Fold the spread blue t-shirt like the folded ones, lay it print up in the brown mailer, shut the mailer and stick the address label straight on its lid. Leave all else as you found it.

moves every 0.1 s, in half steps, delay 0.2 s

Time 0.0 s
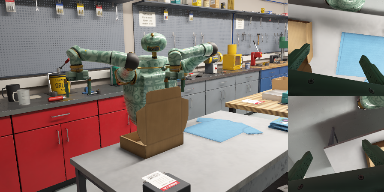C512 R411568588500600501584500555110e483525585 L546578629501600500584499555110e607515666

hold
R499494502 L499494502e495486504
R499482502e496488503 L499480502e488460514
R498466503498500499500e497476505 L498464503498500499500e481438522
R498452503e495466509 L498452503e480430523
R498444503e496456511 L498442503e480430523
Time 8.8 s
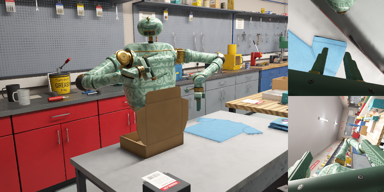C512 R527530602586477545537590475110e414553608 L593621691500600500533500594035e641536736

R578522470509542512500e530492475
R575528473518538517500e536492472
R573536476529534523500e543490469
R570544482536530529500e551486466
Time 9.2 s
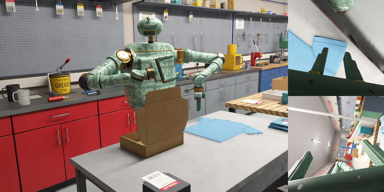C512 R547537595598483513520593470110e422551601 L593621691500600500533500594035e641536736

R564558492541526537500e553480466
R554568502543526542500
R545580514544524548500
R533588523549524552500e570458465
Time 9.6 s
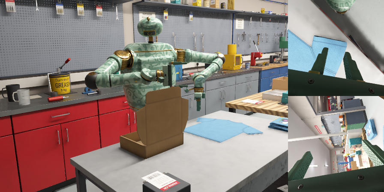C512 R560549592599507491493600498110e433548594 L593621691500600500533500594035e641536736

R521590532553526557500e576446467
R510584540558530555500e580442471
R503570548563534551500e579444477
R498552549563538544500e577444485
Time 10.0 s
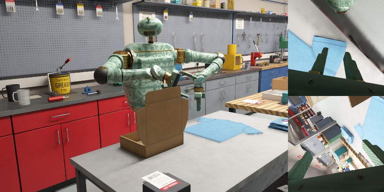C512 R565568598586548484462583541110e449539587 L593621691500600500533500594035e641536736

R497534551561542538500e574444491
R495524550557544534500e568448497
R496516548551546531500e564452501
R494510547546548528500e559452505
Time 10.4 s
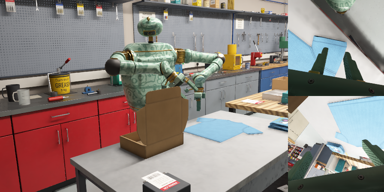C512 R565577607568573489462548579110e460531585 L593621691500600500533500594035e641536736

R490508547542548528500e555456508
R489504544537548528500e553460511
R487502541533548527500e548460513
R485500540527546526500
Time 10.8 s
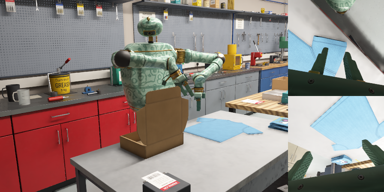C512 R564579617549587495488512599110e473521585 L593621691500600500533500594035e641536736

R481500538522546526500
R482498533519544524500
R483498530515542522500
R483496527512540520500
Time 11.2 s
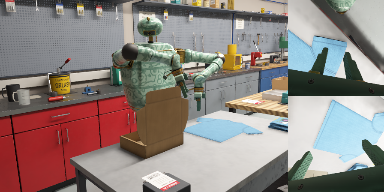C512 R561579625532595499523494597110e483513588 L593621691500600500533500594035e641536736

R482496524509538521500
R483496523507534520500e527478517
R484496521505530516500e522484514
R483494518503528515500e521482516
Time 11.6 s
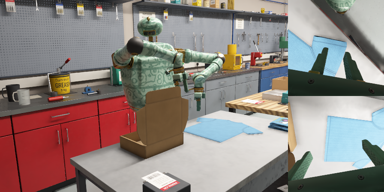C512 R557579631517599500551491586110e489505592 L593621691500600500533500594035e641536736

R485494515501526514500e517482514
R488496514502522513500
R490496510501520510500
R491498509501516507500
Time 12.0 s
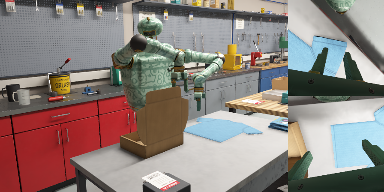C512 R554578635505600500570496572110e495501596 L593621691500600500533500594035e641536737

R493498508500512504500
R494498506500508504500
hold
hold
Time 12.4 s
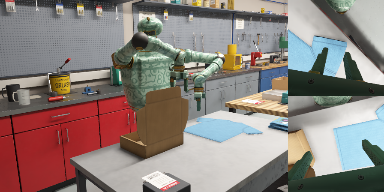C512 R552577637501600500576500564110e496498598 L593621691500600500533500594035e641536737

R500498500500500500500
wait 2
R502514501500500500492 L500500500
R504532500500500500478e508526493 L498504499498498499500
R507550499e516542493 L498506499
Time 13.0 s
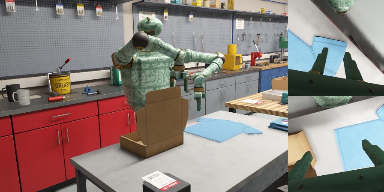C512 R552577637500600500577500564110e496498598 L593621691500600500533500594035e641536737

R508562498500500500483 L501506498500500500500
R510572499 L501508498
R510578499500500500484 L499510497
R509580500 L498510499
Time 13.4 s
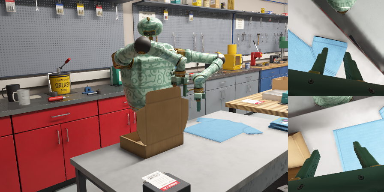C512 R554587636500600500577500564071e500506597 L593622691500600499532501595035e641536736

R512578500499500497486 L498510499
R512578500 L499512497500498500500
R509580500501500498494 L499514497
R508580502 L500516496
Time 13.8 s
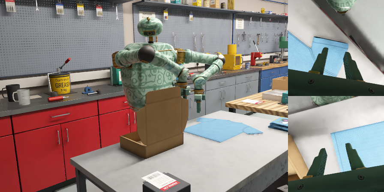C512 R557606636500600500577500564041e505521597 L593625691500600499532500595035e641538734

R506578501 L498520495
R503574502498500499500 L498522495
R502568501 L499524497
R503552504 L500524496500498500500
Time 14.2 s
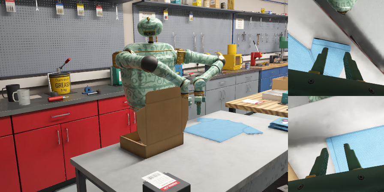C512 R558622636500600501577500564035e508531599 L593628690500600500532500595035e641540733

R501534503 L498524495
R499516502 L499514497
R500506500
R500500500
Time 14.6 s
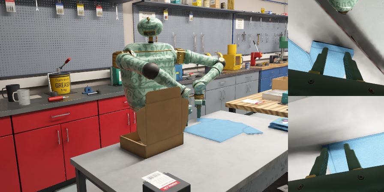C512 R559633637499600500577500564035e509540601 L593633689500600500531500595035e640543730

hold
L498500499
hold
L500500500
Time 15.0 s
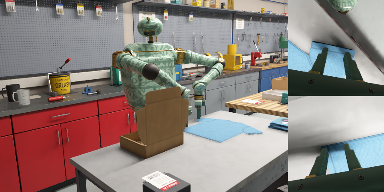C512 R559634636500600500577500564035e509540601 L593634689500600500531500595035e640543730

R499502502 L499502502
R501504503 L499504502
R501506503 L500504500
R502506501 L500504500
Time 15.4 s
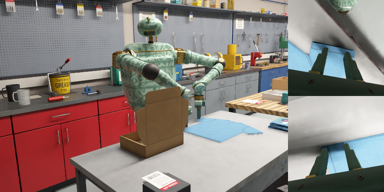C512 R559635637500600500577500564035e509541602 L593635689500600500531500595035e640543730

R500504500 L500504500
R499504502 L500504500
R499504502 L500504500
R500504500 L500504500
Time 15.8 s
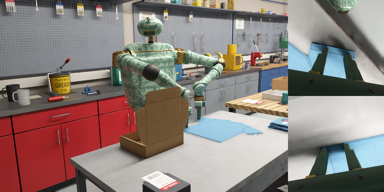C512 R559636637500600500577500564035e509542602 L593636689500600500531500595035e640544730

R500504500500500500497 L499504502500500500497
R500504500500500500509 L497504501500500500496
R500504500 L500504500
R500506500 L500504500500500500503
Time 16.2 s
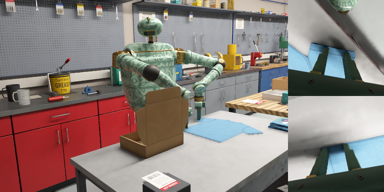C512 R559637637500600500577500564034e510542602 L593637689500600500531500595031e640544729

L500504500
R498504499
hold
L500504500
hold
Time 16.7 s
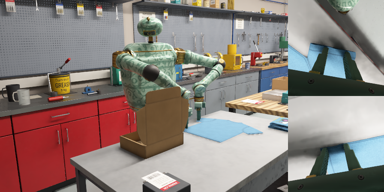C512 R559637637500600500577500564034e510542602 L593637688500600500531500595034e640545729

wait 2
R500504500500500500496 L500504500500500500496
R502504501
R503504504500500500495 L502504501498500499495
R503504504
R503504504501498498496 L502504501500500500495
R503504504
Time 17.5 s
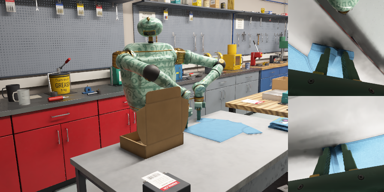C512 R559637637500600500577501564025e510542603 L593637688500600500531500595026e640545729

R503504504502500501496 L500504500500500500496
R504504505
R504504505500500500495 L502504501500500500496
R503504504
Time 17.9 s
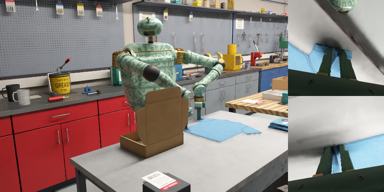C512 R560637637500600500577500564018e510543603 L593637688500600500531500595017e640545729

R503504504500500500496 L500504500500500500496
R503504504
R503504504502500501497 L501504503500500500497
R503504504
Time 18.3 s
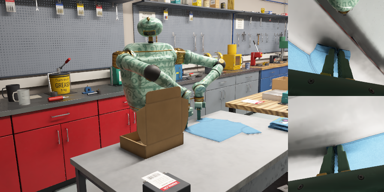C512 R561637638500600499577500564008e511543604 L593637688500600500531500595009e640545729

R503504504
R504504505
L502506501
hold
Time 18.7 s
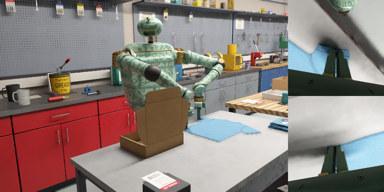C512 R561637638499600500577501564004e512543604 L593637688500600499531500595004e640545729

L502504501
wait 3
R501500503 L502496501
R501496503 L502486501
R502492501 L503472499500502500500
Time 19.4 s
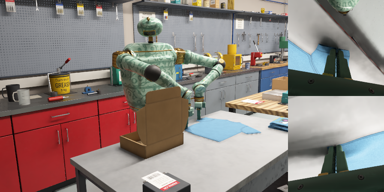C512 R562636639499600500577500564004e512543604 L593637688500600500531500595004e640544729

R501486498501500498500 L503462495502504501500
R502484497503500499500 L506456490501506503500
R503484495 L510456487501508503500
R506484494503500502500 L513458484503510504500
